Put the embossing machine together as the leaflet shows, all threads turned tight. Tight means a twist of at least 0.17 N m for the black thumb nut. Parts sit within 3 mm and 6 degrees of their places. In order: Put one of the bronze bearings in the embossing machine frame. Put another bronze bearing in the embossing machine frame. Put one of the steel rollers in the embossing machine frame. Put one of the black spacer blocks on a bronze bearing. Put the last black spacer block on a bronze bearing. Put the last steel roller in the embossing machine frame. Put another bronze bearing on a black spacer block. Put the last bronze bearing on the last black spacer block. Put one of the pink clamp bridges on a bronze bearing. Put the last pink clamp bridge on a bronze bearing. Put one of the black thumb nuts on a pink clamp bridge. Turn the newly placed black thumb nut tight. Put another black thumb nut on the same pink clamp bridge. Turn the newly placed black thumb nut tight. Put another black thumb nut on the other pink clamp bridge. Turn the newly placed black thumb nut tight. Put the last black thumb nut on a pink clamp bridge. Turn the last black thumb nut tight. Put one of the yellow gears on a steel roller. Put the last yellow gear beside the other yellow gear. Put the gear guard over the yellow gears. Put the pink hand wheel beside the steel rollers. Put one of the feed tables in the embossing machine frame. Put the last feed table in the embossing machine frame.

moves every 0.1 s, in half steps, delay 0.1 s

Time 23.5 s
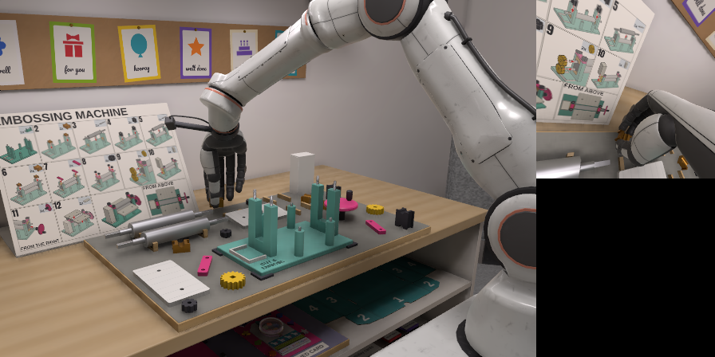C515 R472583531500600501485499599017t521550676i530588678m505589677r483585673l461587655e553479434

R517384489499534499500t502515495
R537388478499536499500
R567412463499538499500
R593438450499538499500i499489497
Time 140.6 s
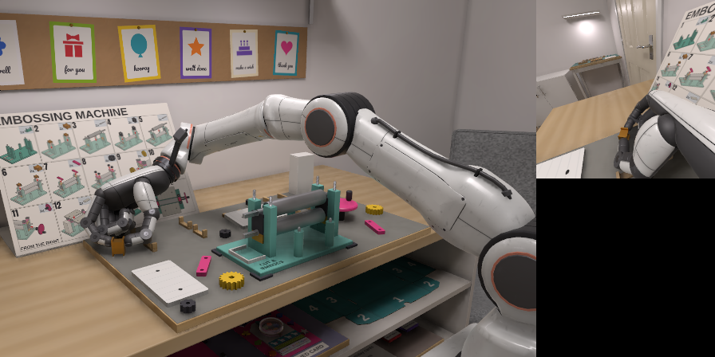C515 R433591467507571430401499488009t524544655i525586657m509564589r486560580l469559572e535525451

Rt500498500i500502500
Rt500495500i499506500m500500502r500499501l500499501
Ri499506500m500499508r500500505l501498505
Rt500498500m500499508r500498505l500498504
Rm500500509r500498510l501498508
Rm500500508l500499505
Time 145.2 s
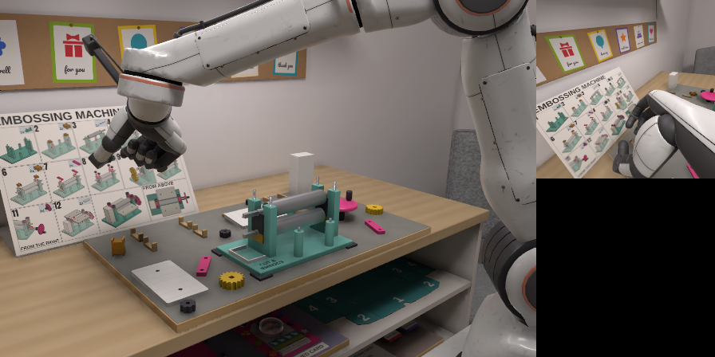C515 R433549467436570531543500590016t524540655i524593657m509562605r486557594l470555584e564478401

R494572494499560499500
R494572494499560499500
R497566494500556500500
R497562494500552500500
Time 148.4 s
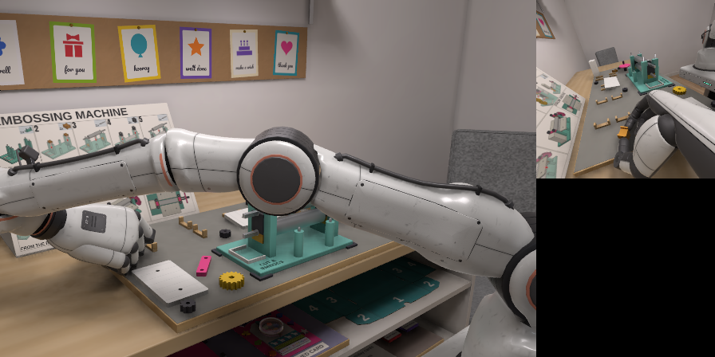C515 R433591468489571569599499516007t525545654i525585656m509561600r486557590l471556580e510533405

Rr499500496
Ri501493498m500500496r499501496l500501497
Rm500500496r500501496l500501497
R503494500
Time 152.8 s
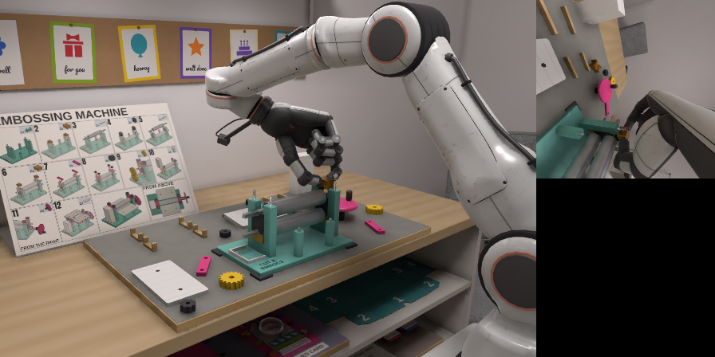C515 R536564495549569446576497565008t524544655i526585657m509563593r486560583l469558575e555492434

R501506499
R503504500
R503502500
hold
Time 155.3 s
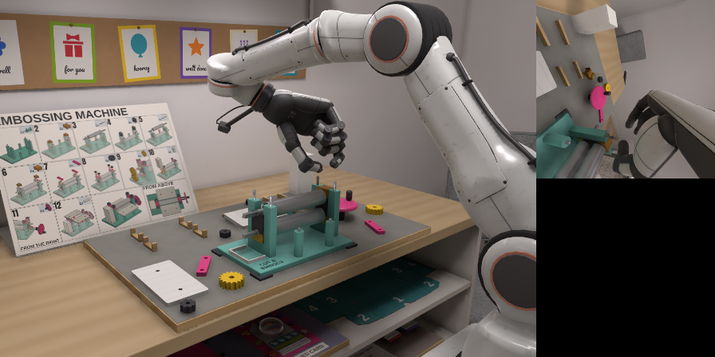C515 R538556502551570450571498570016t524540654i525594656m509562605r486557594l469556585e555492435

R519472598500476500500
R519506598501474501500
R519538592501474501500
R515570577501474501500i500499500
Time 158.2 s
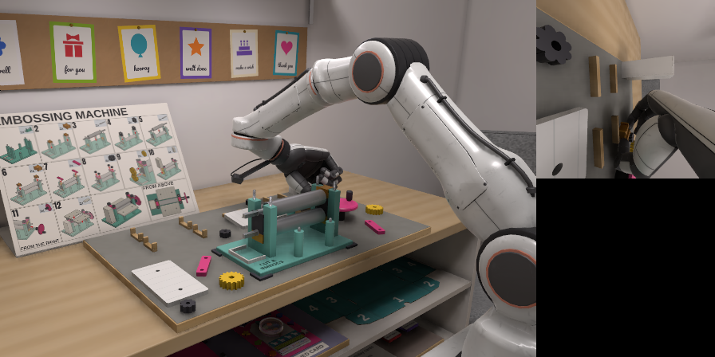C515 R545593540566571474537500593009t524545654i525587657m509562605r486557594l469556585e553503449

Rt500501499i500497498m500500499r500500499l501500499
Rt500504498i501495497m500500496r500500496l501500496
Ri501496498m500500495
Rt500503499i500497499m500500495r500500496l501501496
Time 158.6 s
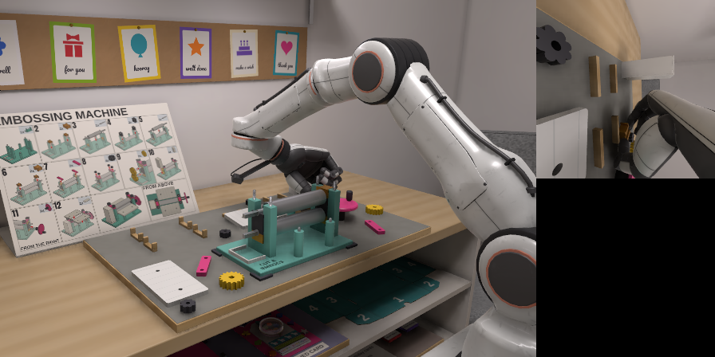C515 R545593540566571474537500593008t524544654i525585656m509562604r486557592l470556583e553503449

Rm500500496r500500496l501501496
Rm500500496r500500496
Rm500500496r499501496l500500497
hold
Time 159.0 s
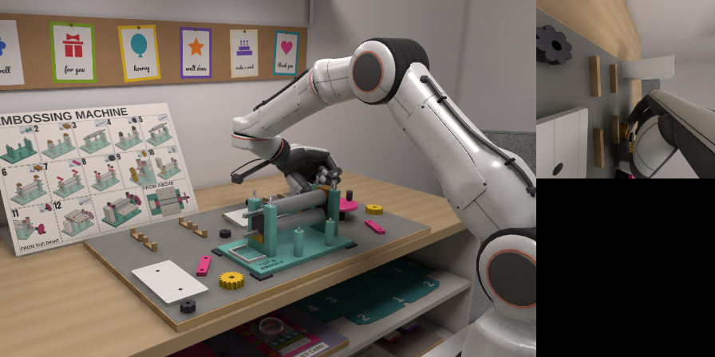C515 R545593540566571474537500593008t524545654i525585656m509562598r486557587l470557578e553503449

R501494499m500501498r499502498l500501498
R501474499
R504450499500504500500
R519432490500516500500m500500499r500501499
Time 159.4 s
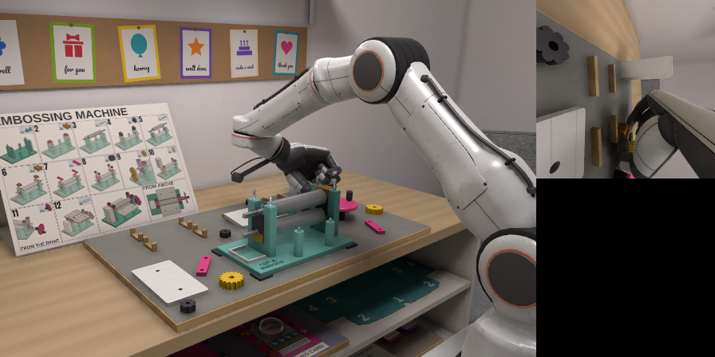C515 R545591540566571474537500593008t524545654i525585656m509563594r486559584l470558576e553503449

R536426482500532500500
R556424471500546500500t500503499
R572432462499554499500t501504499i501496499m500500498r500501498l500500499
R582448452499558499500t501505499m500501497r500501497l500501498
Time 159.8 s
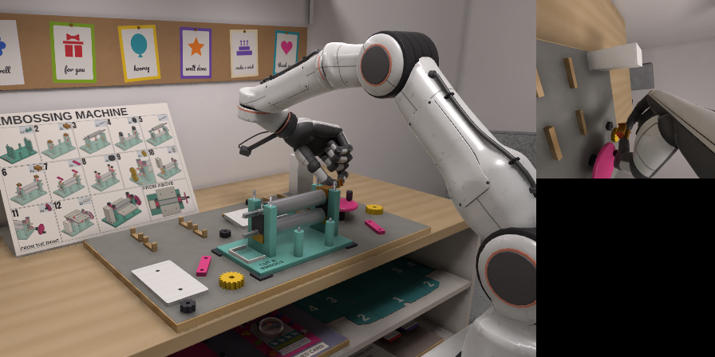C515 R551576536558572461556499583008t524545654i525585656m509563593r486559583l470558576e557501449

R590468447497560500500t501505498i501495498m500501497l500501498
R595494443496560498500t500506498i501494497m500501498r499501498l500501498
R595520443496560498500
R590546447496560498500t500507498i501493497m500500499
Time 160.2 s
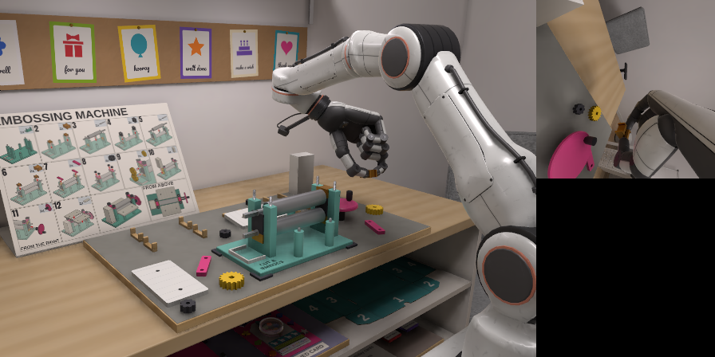C515 R569568524536572441586500551008t525546654i525585657m509564590r486560581l469559573e566498451

R582564452497560497500r500501499
R569574459497556497500
R556572466496548498500
R537562475499532499500
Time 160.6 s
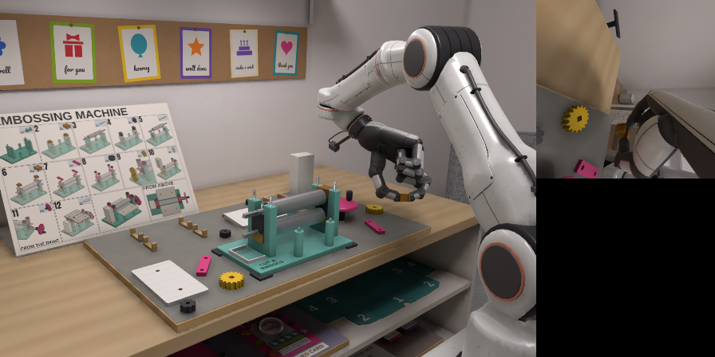C515 R585581513506572431600500509007t524546654i525585657m509564589r486561580l469559573e576499456

R520546486499518499500
R509524492
R502506496501502499500t501505498i501494498
Rt501506498
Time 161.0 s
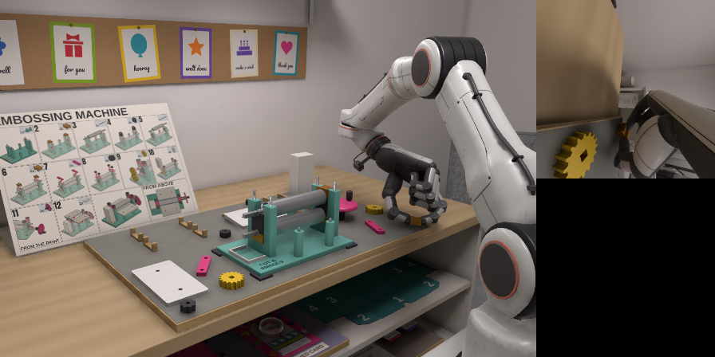C515 R589592510494571429600500492007t524546654i525585657m509564589r486561580l469559573e580502460

Rt501504498i501495498
R501498499t500503499i500497499m500500501r500500501l501500501
R501498499506498497500m500499502r500499502l501499502
R502500496513498496500t500503499m500499503
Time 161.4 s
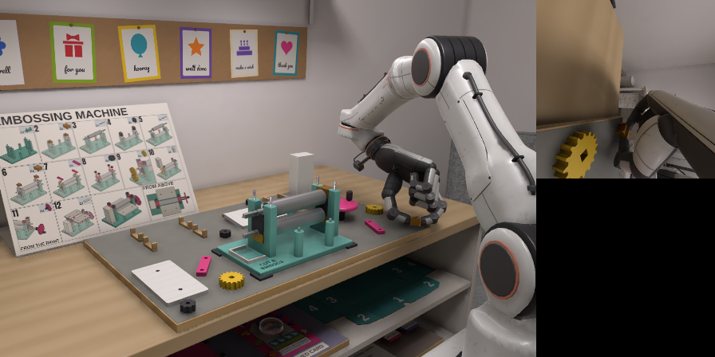C515 R589591510495571430600499492008t525545654i525585657m509564589r486561580l469559573e580502460

R499500496520500495500i501496498r500499502
R499500496521500493500t500504499i501495498
R500498497517500495500t500505498m500501499r500501499l501500499
R500500497513500496500t500504499m500501498r500501498l500501499
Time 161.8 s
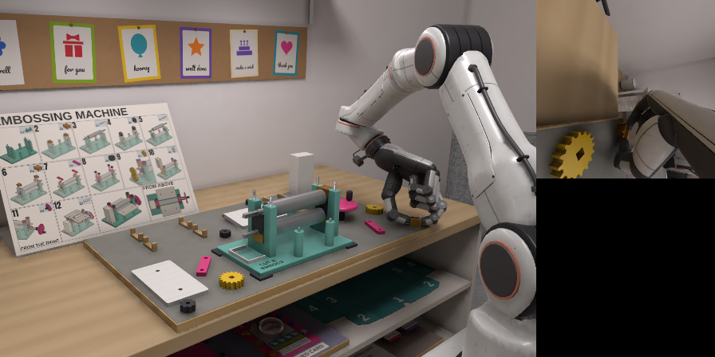C515 R589592510498580439600496492008t525545654i525585657m509563592r486560582l469558575e580497455

R500502497i500496498
R500502497t500503499m500499500r499500500l501500500
Rm500499502r500500501l501499501
Rr500499502l501499502
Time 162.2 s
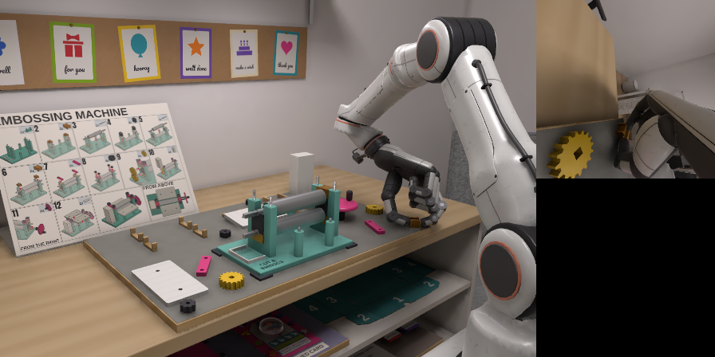C515 R589593510500583444600495492008t524545655i525585657m509564591r486560581l469559573e580495453

Ri501497499m500500502
hold
hold
hold
Rt500502499i500498499
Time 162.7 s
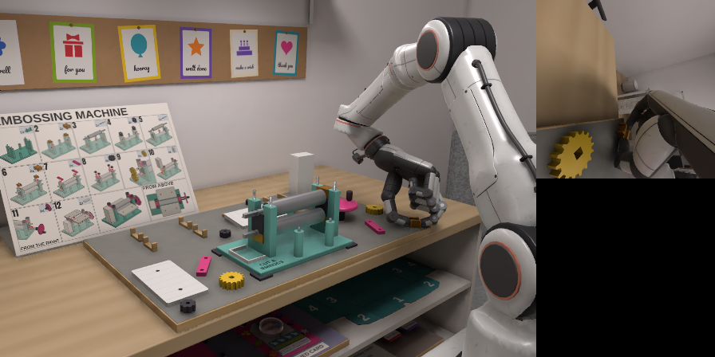C515 R589593510500583444600495492008t524545654i526585657m509563593r486559583l469558575e580495453

Rt500500499i499500500
Rt500499500i500501500
Rt500498500i500502500
Rt500498500i500502500
Rt500497500i500503500
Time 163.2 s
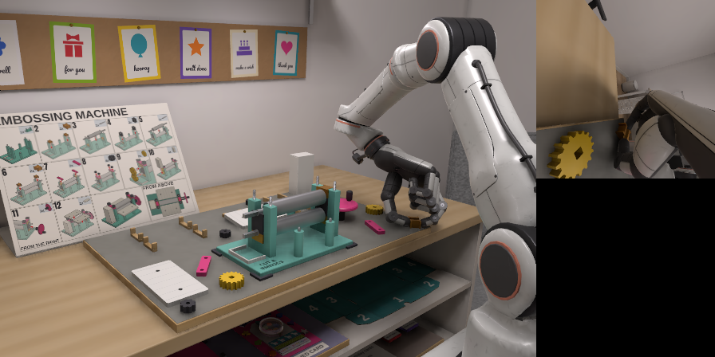C515 R589593510500583444600495492010t524544654i525586657m509563593r486559583l469558575e579495453

Rt500494500i499506499m500499504r500499503l500499502
Rt500496500m500499508r500497505
Rt500497501m500500508r500496505l500499502
Rm500500507r500498505l500500502
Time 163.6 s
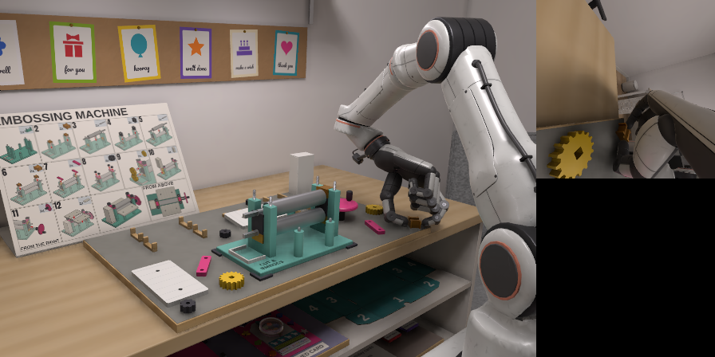C515 R589593510500583444600495492017t524539654i524592656m509562597r486558586l469557577e580495453

Rm500500505l500500502
Rm500500503r500500503l501500502
Rr500500502l501500502
Rt501499500m500500501r500501502l501500502
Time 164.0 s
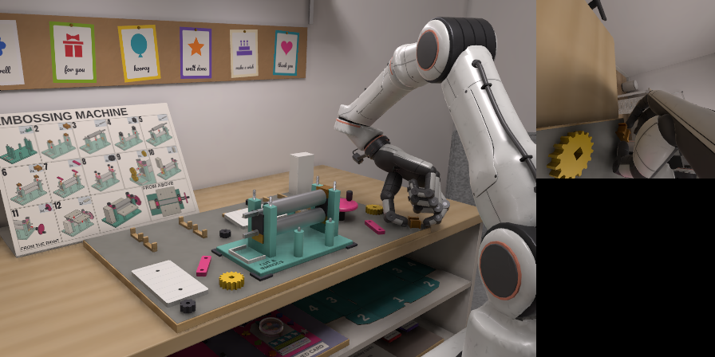C515 R589593510500583444600495492018t524539655i524593656m509562605r486556591l469557580e580495453

R500490497r500501502l500500502
R501476499r500501502l500500502
R501462499t500501500l500500502
R501456499t500502500
R501464499l501499501
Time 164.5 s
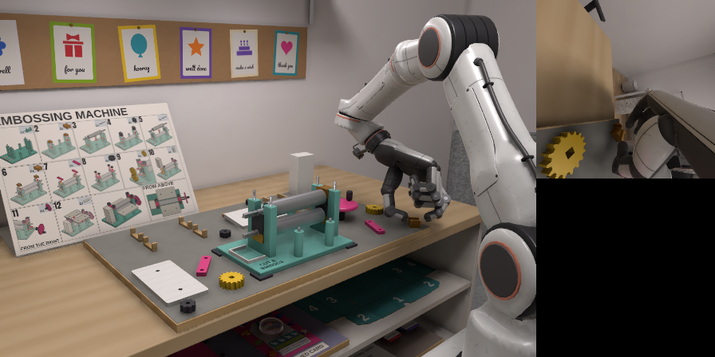C515 R589589510500583444600495492018t524538655i524593656m509562605r486557594l469557582e580494452

R500484497l501499501
hold
Rl500499501
hold
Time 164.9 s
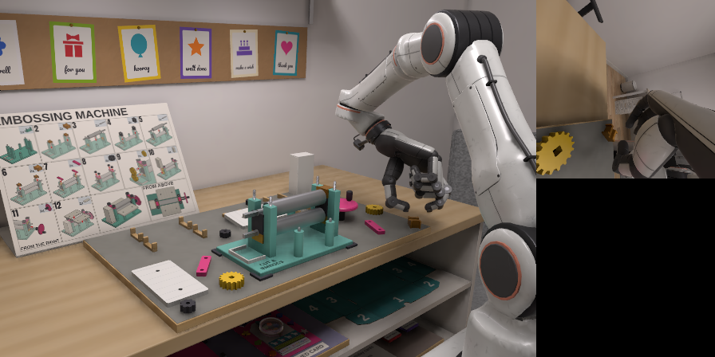C515 R589584510500583444600495492016t525540655i524593656m509562605r486557594l470556584e580493450

R501494499
R501484499e500486500
R500468497e500468500
R500454497e500458500
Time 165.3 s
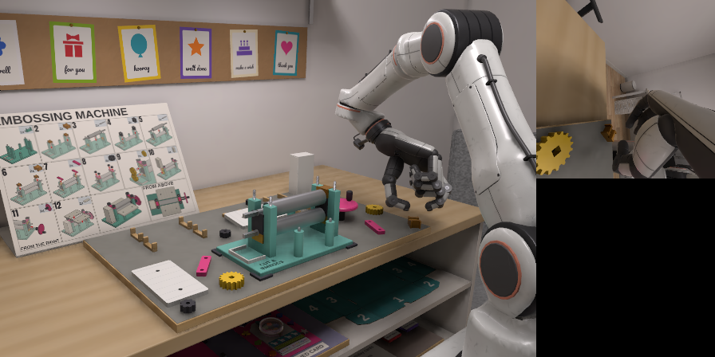C515 R589583510500583444600495492016t525540655i524593656m509562605r486557594l470555584e580492450

R500446497e500456497
R501450499e500458497
R501456499e500460500
R501460499e500462500
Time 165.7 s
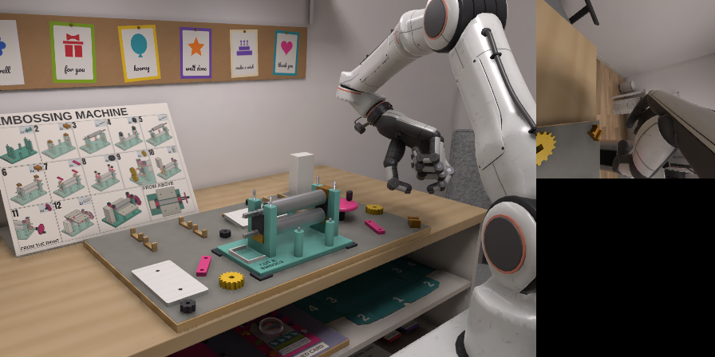C515 R589572510500583444600495492016t525540655i524593656m509562605r486557594l470555584e580482450

R500462497e499462501
R500460497e500460500
R500460497e500460500
R501466499e500462503
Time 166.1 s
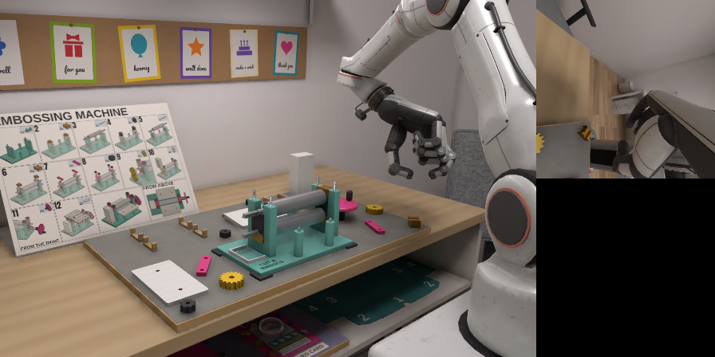C515 R589564510500583444600495492016t525540655i524593656m509562605r486557594l470555584e580473450

R501482499e498474504
hold
hold
hold
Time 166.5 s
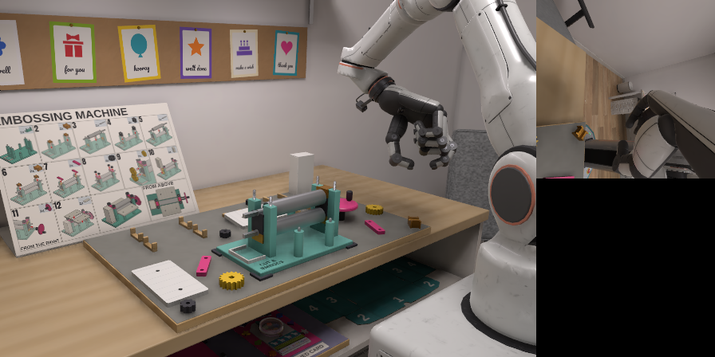C515 R589559510500583444600495492016t525540655i524593656m509562605r486557594l470555584e580468450

hold
R499490499506486500500
R496484498511470500500
R494476497518458502500
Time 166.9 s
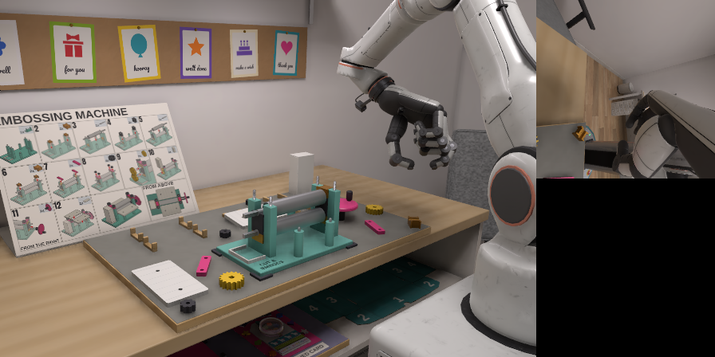C515 R590559510502583445600495496016t525540655i524593656m509562605r486557594l470555584e580467449

R496474498523450503500
R497472500523446506500
R496476501522444509500
R497492500521446510500
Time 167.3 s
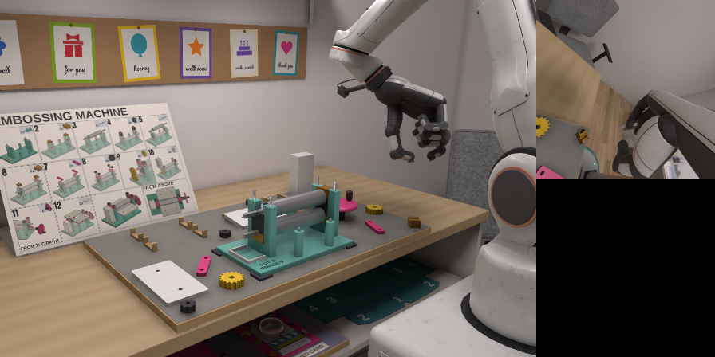C515 R589555511517590461595496531016t525540655i524593656m509562605r486557594l470555584e581456431

R500506497520448512500
R503514497518448513500
R503516497517450514500
R503518497515454516500
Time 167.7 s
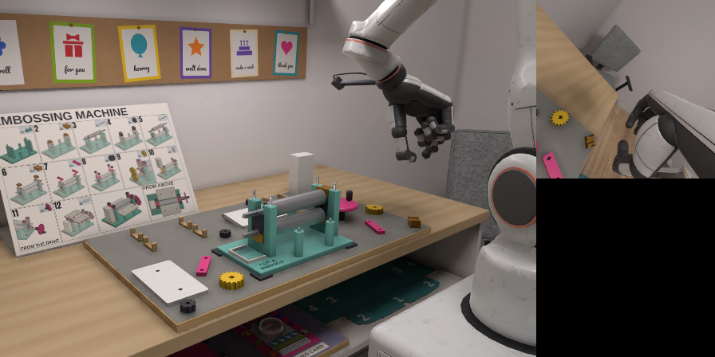C515 R589556513521596481574497567016t525540655i524593656m509562605r486557594l470555584e588449411

R504518496514454517500
R506518494511454517500
R504516496508456517500
R506514497508460517500
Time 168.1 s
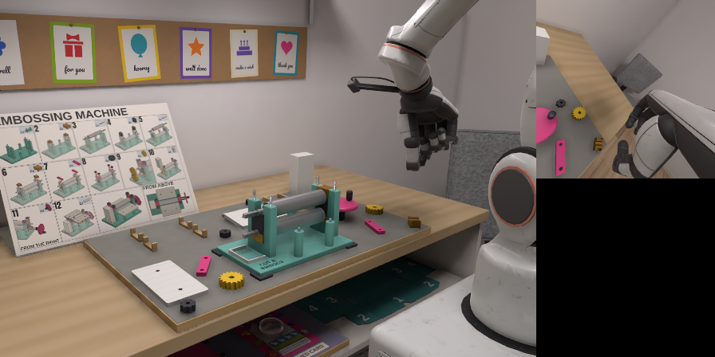C515 R589561513513599495546498589016t525540655i524593656m509562605r486557594l470555584e594448396

R506512497507466516500
R504510499504472513500
R504508502503478509500
R504506502501484507500
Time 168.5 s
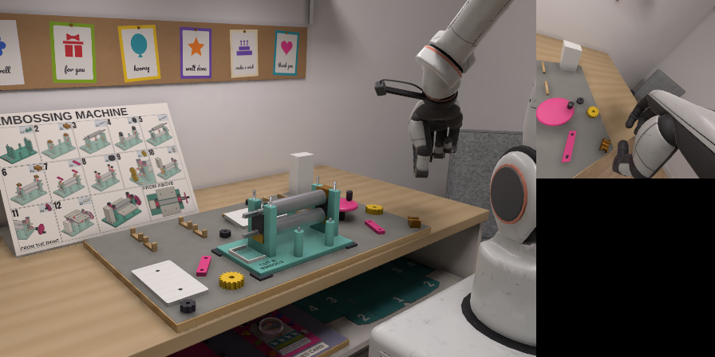C515 R589564512502600501521499598016t525540655i524593656m509562605r486557594l470555584e594448389

R506504500501486507500
R504504499503488506500
R503506500501488504500
R503506500500488506500
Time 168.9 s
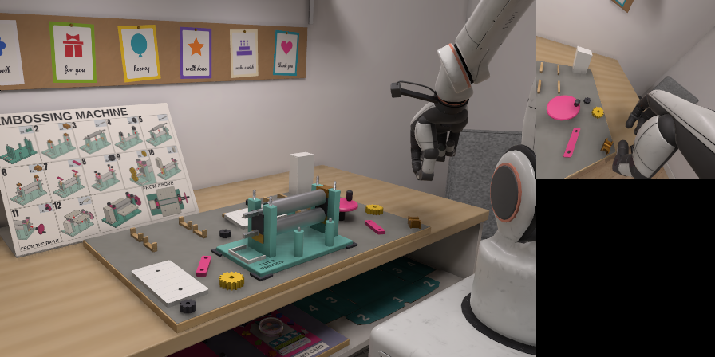C515 R589565513497600502509498600016t525540655i524593656m509562605r486557594l470555584e594448389

R501506501500488506500
R500504500500488506500
R501504499500488506500
R501506499500486506500
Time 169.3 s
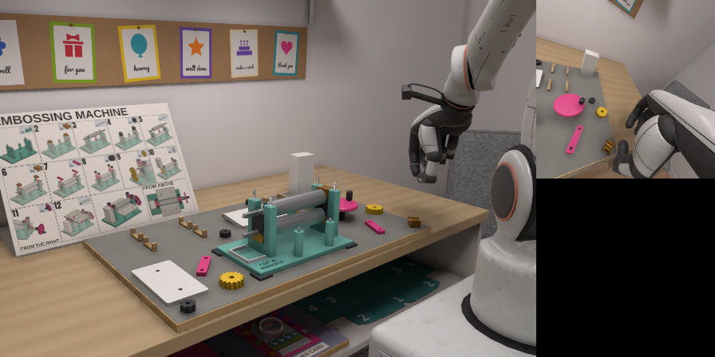C515 R589567513494600501500499600016t525540655i524593656m509562605r486557594l470555584e593448391

R501506501498484507500
R501506501500482508500
R501508501500478508500
R501512501497472511500
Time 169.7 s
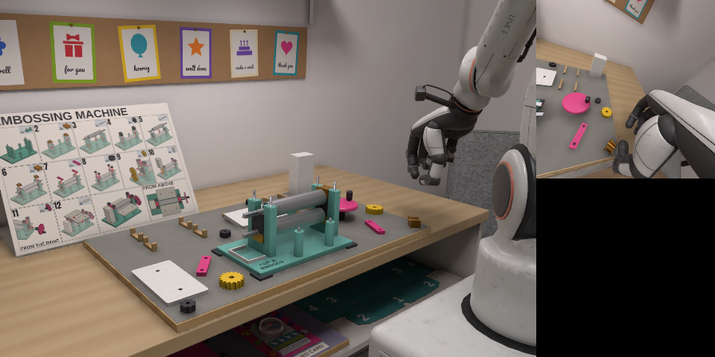C515 R590568513489599500488499599016t525540655i524593656m509562605r486557594l470555584e594448395

R503514503495464515500
R504518504494456517500
R506524506491448520500
R503528506488444520500
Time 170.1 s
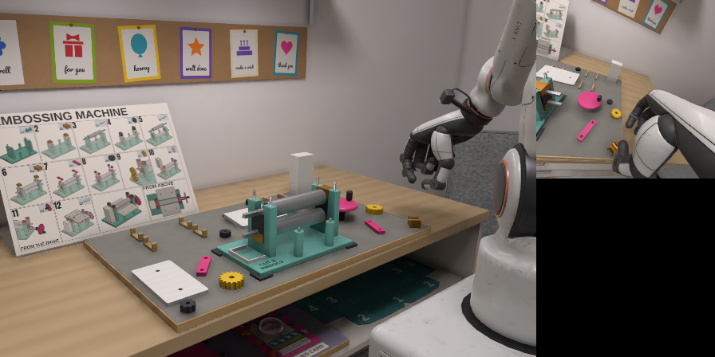C515 R589571513480598493462499593016t525540655i524593656m509562605r486557594l470555584e597449408

R503528506485442520500
R500528506481442518500
R501530507478440515500
R500530506479442512500
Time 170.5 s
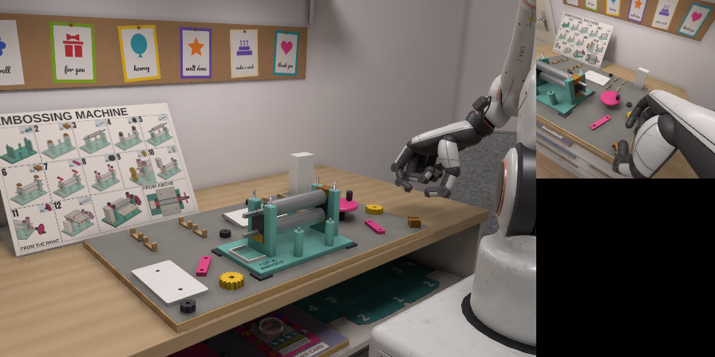C515 R589577514474593473427500568016t525540655i524593656m509562605r486557594l470555584e607458434

R497528506477442511500
R496526504477446508500
R494528503479452504500
R494530500483462502500
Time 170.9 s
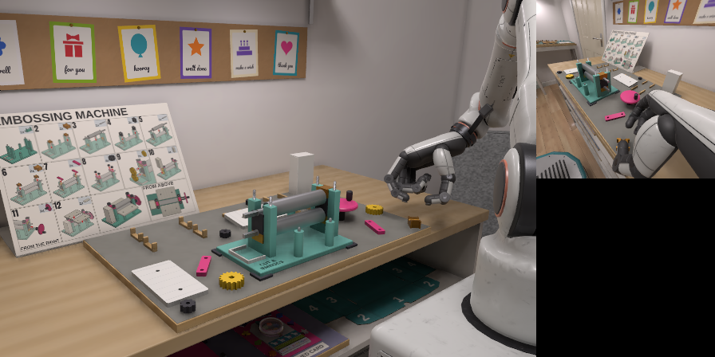C515 R589582514483585450405500531016t525540655i524593656m509562605r486557594l470555584e611474457

R496530498489474500500
R499518499493486498500
R500504497
hold
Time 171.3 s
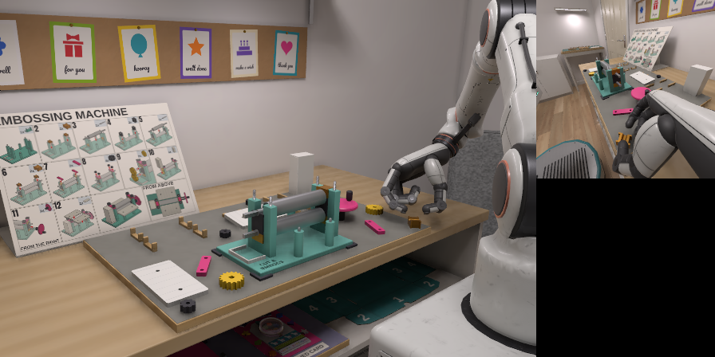C515 R589588514494579440400500510016t525540655i524593656m509562605r486557594l470555584e609486467

hold
hold
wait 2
R499498496
hold
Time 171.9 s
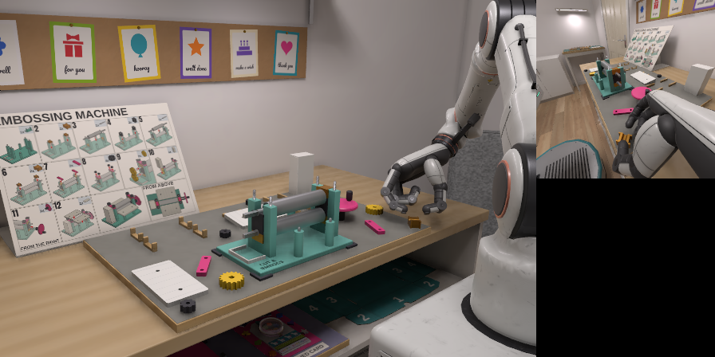C515 R589588514495579439400501510016t525540655i524593656m509562605r486557594l470555584e609486467

hold
hold
R499512499501498501500
R497528497501496501500
R497530497
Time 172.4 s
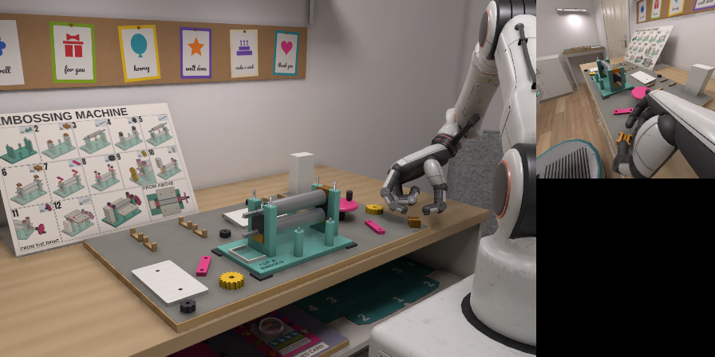C515 R589589514495580440400500509016t525540655i524593656m509562605r486557594l470555584e609487467

R499522499
R500512497
R500504497
hold
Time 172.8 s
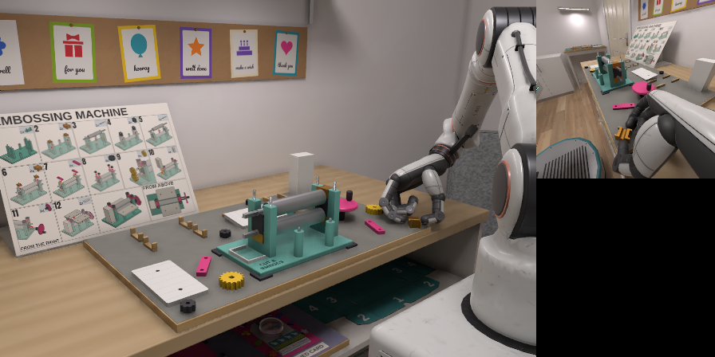C515 R589594514495579439400500508016t525540655i524593656m509562605r486557594l470555584e609490469

Rt500502500i500497500
Rt500505500i501495500
hold
Ri501495500
Rt500502500i500495500
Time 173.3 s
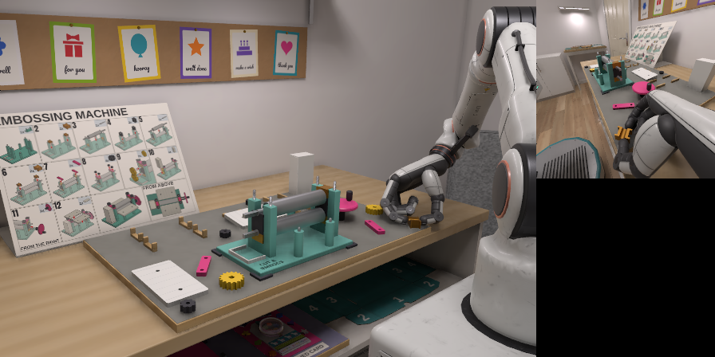C515 R589594514495580440400500508011t525544655i525589656m509562605r486557594l470555584e609489469

Ri500495500
Rt500498500i500499500
Rt500501498i500498498m500500498r500500498l501501499
Rt500503498i500497498m500499495r500500496l501501496
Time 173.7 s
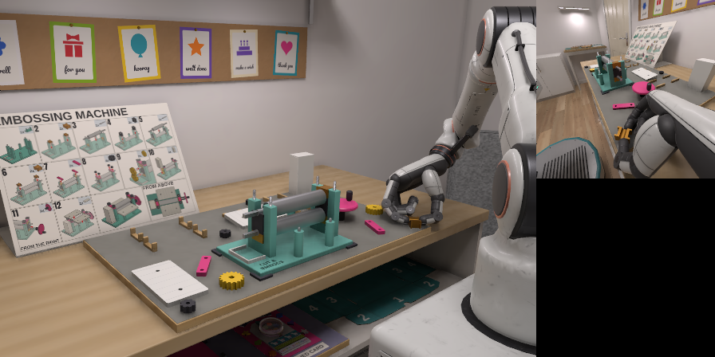C515 R589594514495580440400500508009t525544655i525586657m509562605r486557594l470555584e609489469

Rr500500496
Rt500504499m500500495r500500496l501501496
Ri501496499m500500495r500500496l501501496
Ri501497498r500500496
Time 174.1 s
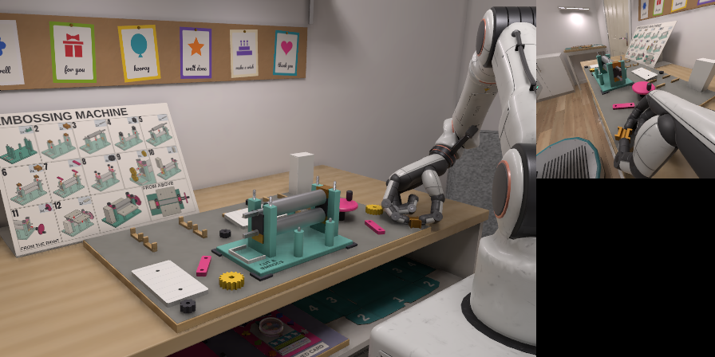C515 R589595514495580440400500508007t524545654i525586656m509561599r486557589l470557580e609490469

Rt501504499i501495499m500500496r500501496l500501497
Rm500500496r500501496l500501497
R499494499m500500496r500501496l500501497
R494476500504504499500i500497499m500501496r499501496l500501497
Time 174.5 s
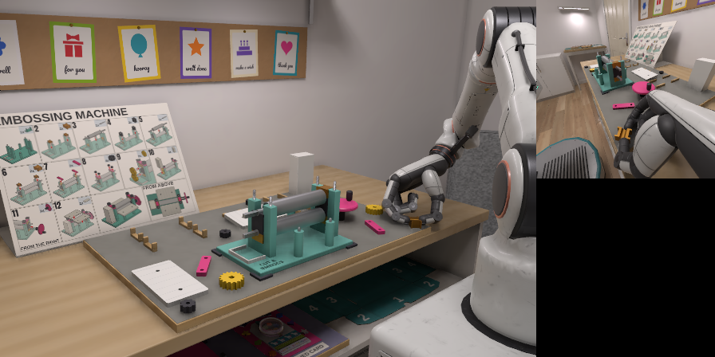C515 R589594514495580440400500508007t525545654i526585657m509561594r486558584l470558575e609490469

R487454501511510497500t500503499m500502498r499502498
R476440504523518498500m500502500l500500501
R463436508531526495500t501504499i501496498r500502500l500500501
R455436510537530492500t501505499i501495498m500501499r500502499l501500500
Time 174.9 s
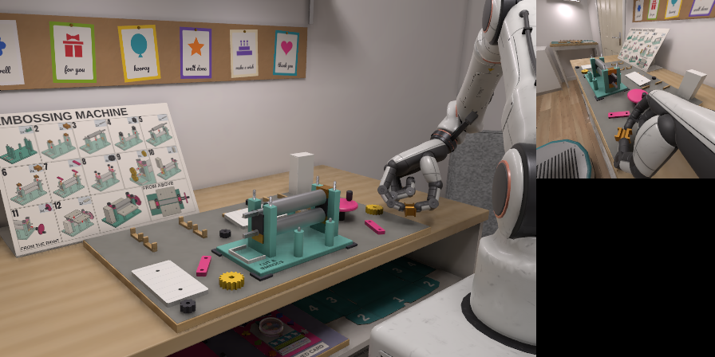C515 R585585516491586450402501518008t524545654i525585657m509563592r486559582l469559574e608480462

R450436512538532491500t501506498i501494497l500500499
R446438513538534488500m500500498r500501498l500501498
R442442514537534484500t500507498
R439452514534530484500i501494497m500500499
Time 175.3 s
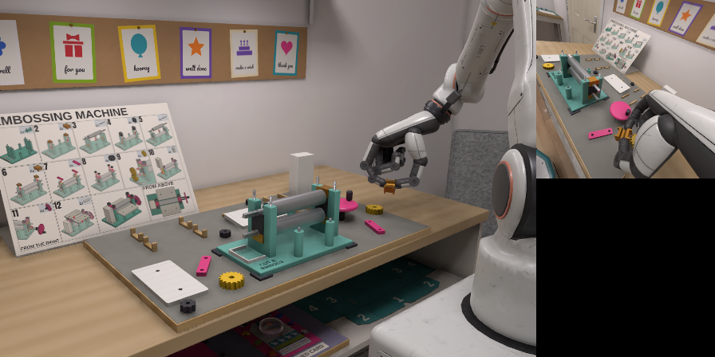C515 R573573521491597478409501542008t525545654i525585657m509564590r486561580l469559573e601460440

R439462514533528482500
R439472517530528482500
R437480519527526482500
R443488516524522482500
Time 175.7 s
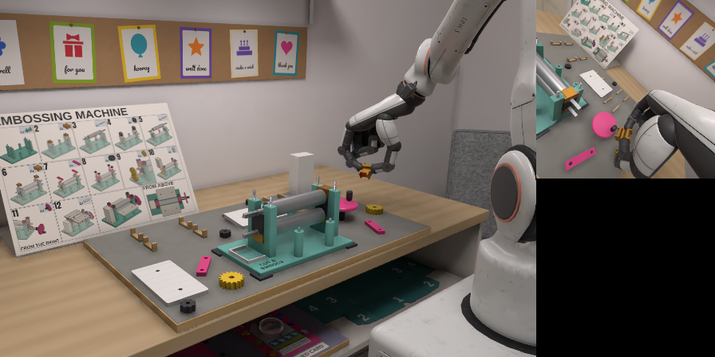C515 R561566526503600501421502561007t524546655i525585657m509564589r486561580l469560572e593452421

R450492515523518483500
R457496513517516486500
R466500511514512489500
R473500509511510492500
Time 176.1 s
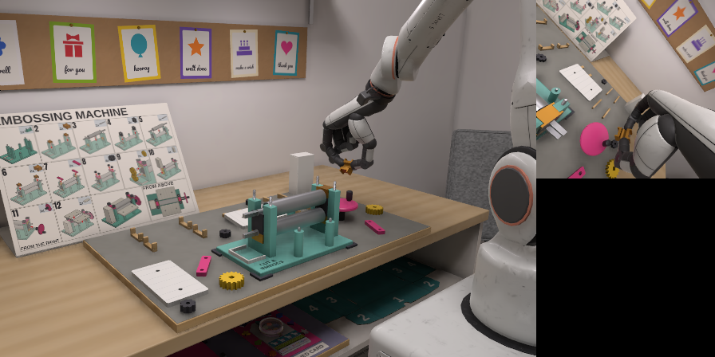C515 R551565530515598513431501572007t524546655i525585657m509564589r486561580l469560572e590450414

R476500507509508492500
R480502505507508493500
R482502504507506493500
R484502504506506494500
